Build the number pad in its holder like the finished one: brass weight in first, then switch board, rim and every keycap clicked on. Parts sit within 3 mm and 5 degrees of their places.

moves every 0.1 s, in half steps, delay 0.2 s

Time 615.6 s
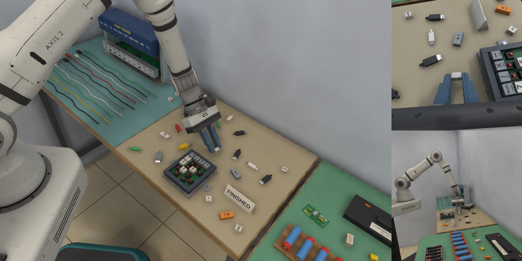C544 R522662394546571447425500434017e467535397

R500508497
hold
hold
R501500499500500500513
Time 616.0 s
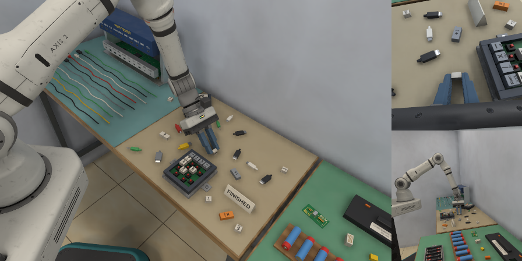C544 R522664394546571447425500434017e468537398

hold
R500500500
hold
hold
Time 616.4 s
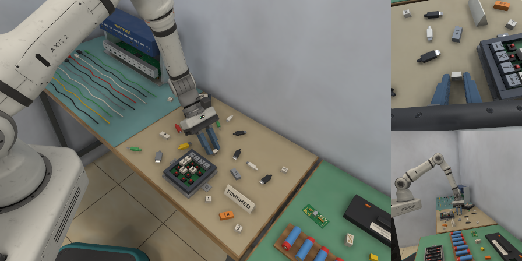C544 R522664394546571447425500434030e468537398

hold
R500496500
R499488499
R499478499
R500468500
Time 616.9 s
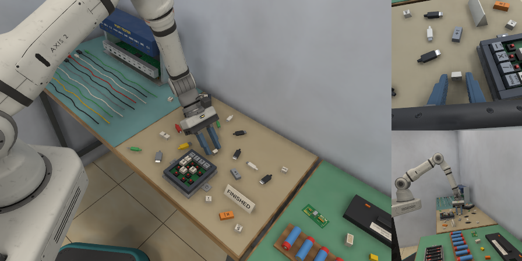C544 R522662394546571447425500434030e467536398

R501470501
R500484500
hold
hold
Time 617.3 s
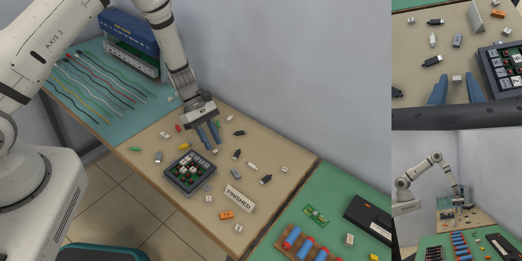C544 R522657394546571447425500434030e465532396

R504500496513500510500
R504500493526500525500
R503500492539500535500
R500500497546500542500
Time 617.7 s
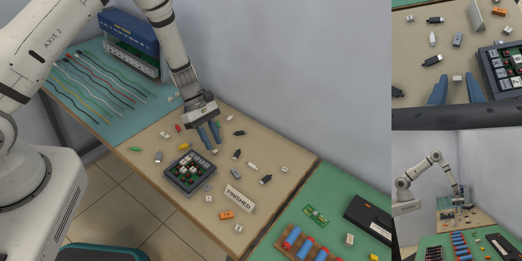C544 R523657393540579454425500434030e467529391

R501500501547500543500
R504498501546500539500
R503498500543500536500
R500500500542500538500
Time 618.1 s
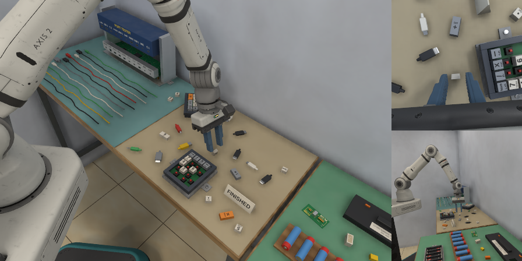C544 R523657392513598484425500434030e472522376

R499502501543500539500
R500500503547500540500
R501498504551500545500
R503498503554500548500
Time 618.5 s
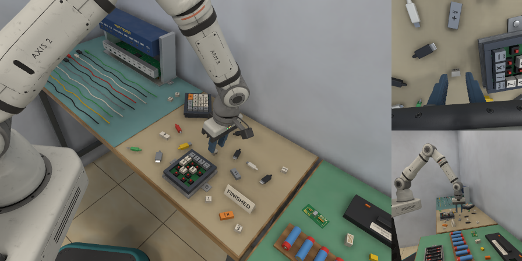C544 R523657392485598516425499434030e480525364

R503500503553500543500
R500500500545500538500
R499500499528500523500
R500500500513500510500
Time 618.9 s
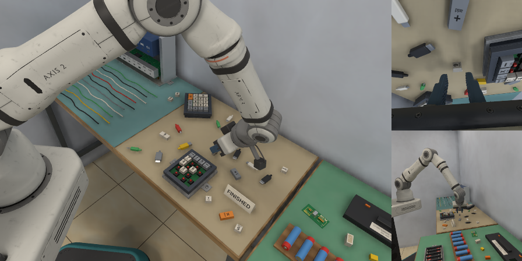C544 R524657392456574551425500434030e493539353

R500500500504500504500
hold
hold
hold
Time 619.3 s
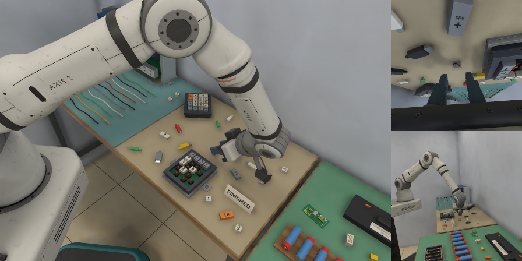C544 R524657392454571553425500434030e495543352

hold
hold
R499512499
R497526500
R497530500
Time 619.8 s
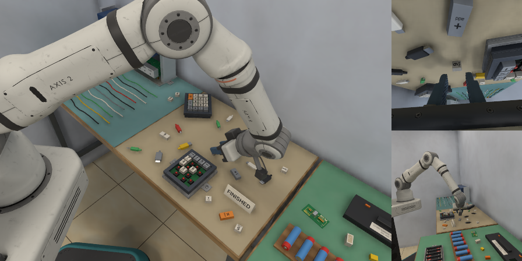C544 R523658392454571553425500434030e495543352

R500524500
R500514500
R500506500
hold
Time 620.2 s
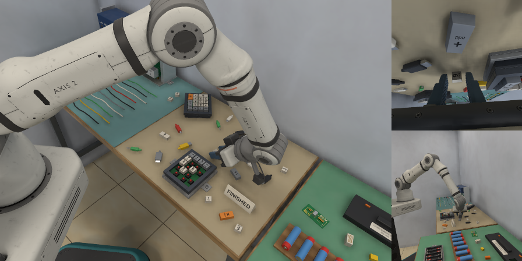C544 R523664392453571553425500434030e497547352

R500500500500500500484
hold
hold
hold
R500498500499500499494
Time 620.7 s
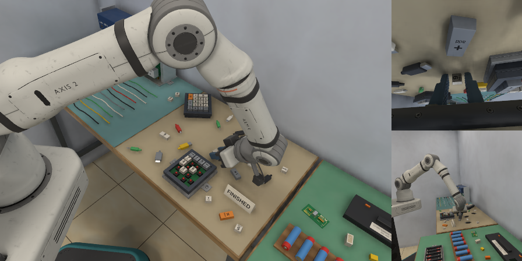C544 R523664392453571553425500434018e497547352

hold
R500500500500500500500
hold
hold
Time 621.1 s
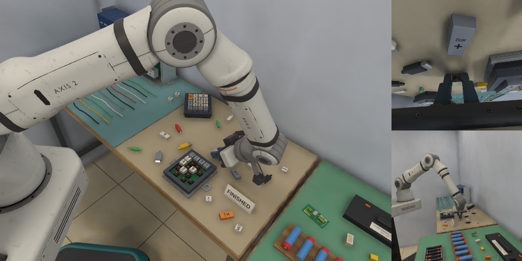C544 R523664392454571553425500434017e497547352

hold
R500484500497500497500
R500470500492500491500
R499470499472500477500
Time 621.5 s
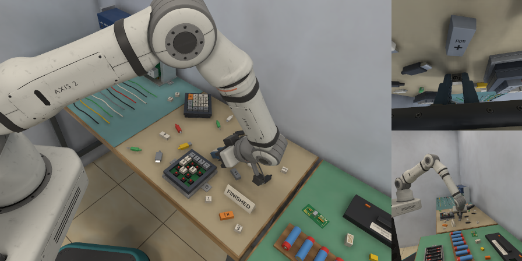C544 R523664392454571553425500434017e496546352

R499480499454500461500
R497484500444498451500
R497486500443498449500
R500490500449500455500
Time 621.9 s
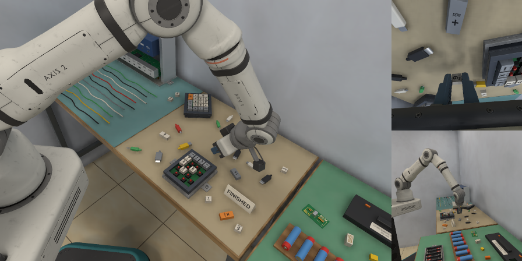C544 R523658392471590533425500434017e485529360

R500494500454500461500
R500498500457500464500
R499502501458500462500
R500508500458500462500
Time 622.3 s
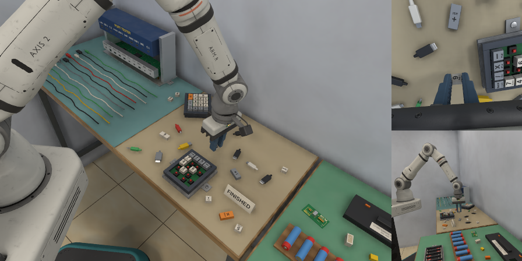C544 R523656392501600497425499434017e473521372

R499512499457500461500
R500514497450500457500
R503514500453500457500
R504516501462500464500
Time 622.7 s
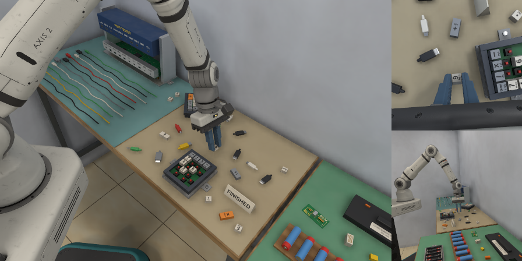C544 R522658392528590467425499434017e468526387

R504518499478500477500
R500518497490500490500
R499514499
R500508500
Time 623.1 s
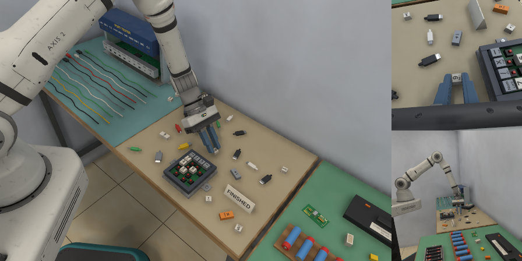C544 R523662392546572448425500434017e468536397

hold
hold
R500500497500500500513
hold
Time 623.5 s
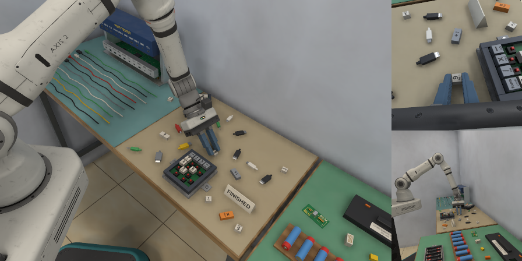C544 R523663393546571447425500434017e468537397

R500500500
hold
R500496500
R500488500
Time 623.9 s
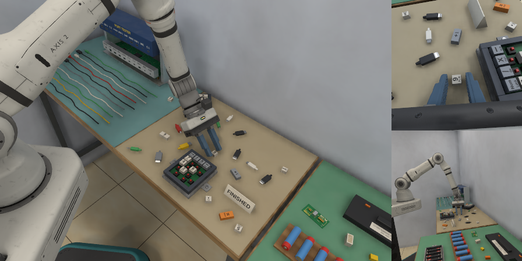C544 R523663392546571447425500434030e468537397

R500478500
R500468500
R500470500
hold
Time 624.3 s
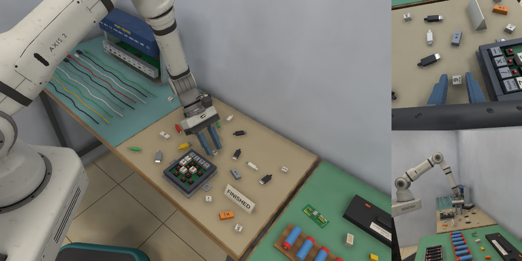C544 R523660392546571448425500434030e467534396

hold
hold
R499502499519500517500
R497502497539500538497
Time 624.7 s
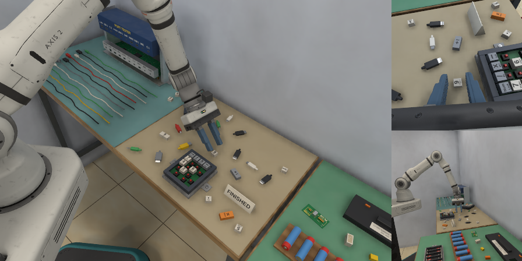C544 R523657392546571447425500434030e466532395

R500498497547500543500
R500500500547500540500
R500500503545500538500
R501500501540500536500
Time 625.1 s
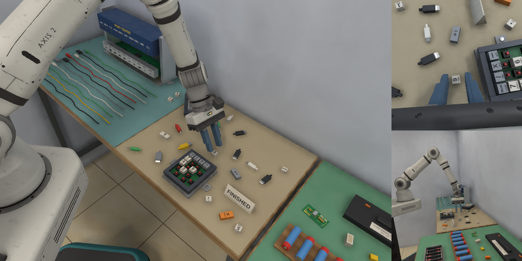C544 R522658392526592469425499434027e470523381

R501498501539500535500
R500498503528498523500
R500500503
hold
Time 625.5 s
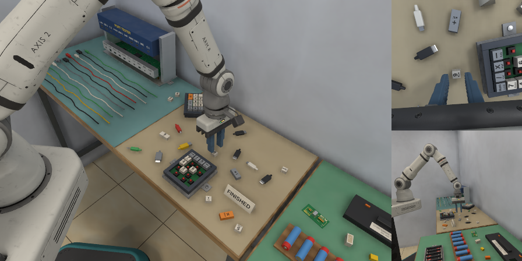C544 R523658392501600499425500434027e475522370

hold
R499514501
R497526503
R499530501
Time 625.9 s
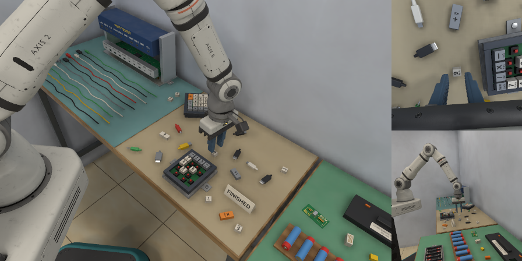C544 R523658392500600500426500433027e476523370

R500524500
R499514499
hold
R500502500
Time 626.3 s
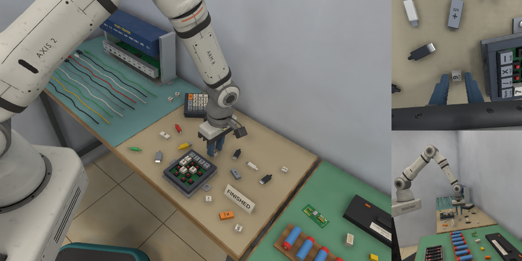C544 R522664392500600500426500433027e478526372

R500500500500500500487
R500500500
hold
hold
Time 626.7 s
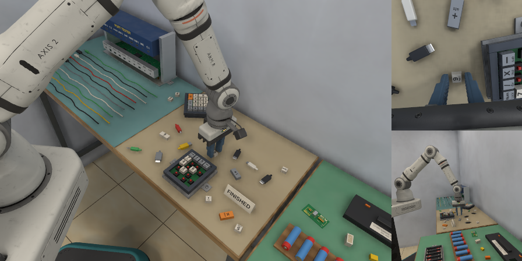C544 R522664393500600500426500433016e478527372

R500500500500500500496
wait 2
R500496500
R500490500
R500484500
R500480500
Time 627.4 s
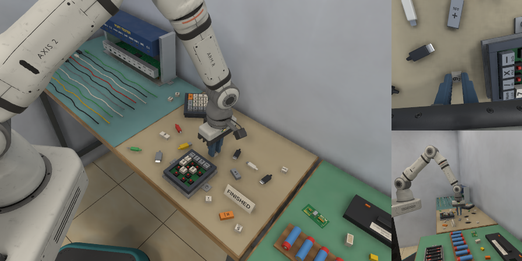C544 R522664393500600500426500433016e478526371

hold
R500496500
R500500500
hold
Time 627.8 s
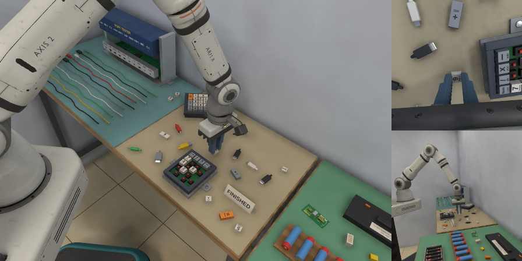C544 R522661393500600500426500433016e476524371

R500496500
R500480500
R497462497
R489450486500496500500
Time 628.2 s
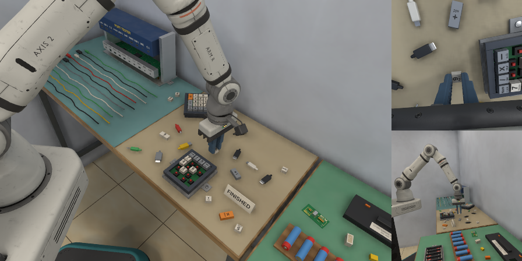C544 R522658393500600500426500433016e476523370

R479452470501494501500
R468468456501492501500
R463488447500490500500
R460504444499490501500
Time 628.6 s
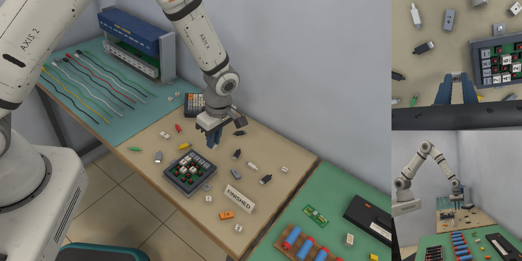C544 R518650387500600501428501430016e470515365

R463514447499492501500
R468520456500494500500
R477520467500496500500
R486512483
